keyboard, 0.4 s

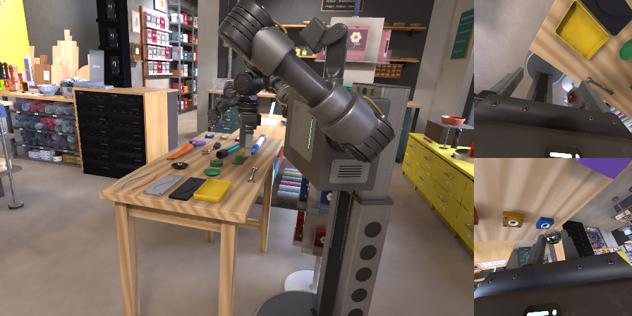R -132 346 1778, -35 74 57, -89 -8 -45, 31. L 39 257 950, 0 100 0, -14 0 99, 110. Base. Camera 1304, 1 30 96, 100 -5 0

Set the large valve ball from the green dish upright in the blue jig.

R> a3 f32 w42 i6 q1 l1 x31
